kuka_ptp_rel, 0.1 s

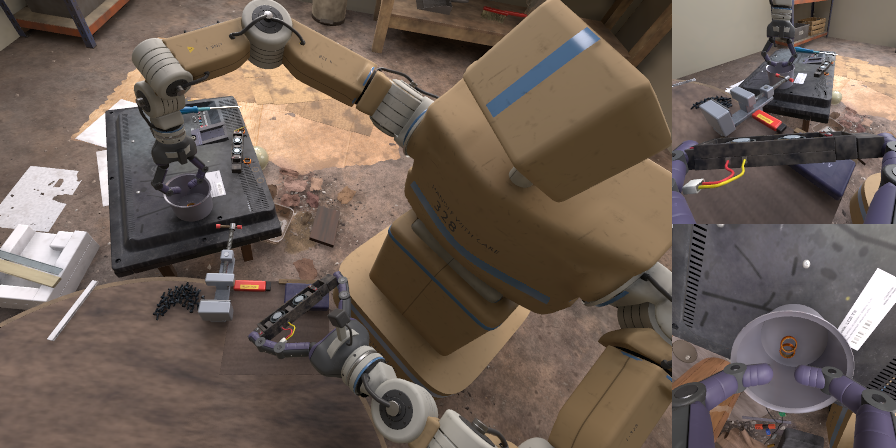R joints 148 55 -138 67 -70 30 -83, 510 -528 476, 10 12 -99, -99 -5 -11, 17, tips 0 -17 130, 0 16 131. L joints 90 10 -47 89 -65 0 152, 492 -104 586, 1 -91 -41, -100 -1 0, 126, tips 0 88 137, 0 -85 138. Torso joints 13. Camera 624 52 1121, -45 -37 -82, -76 64 13

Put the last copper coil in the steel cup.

R: GRIP(22.9)
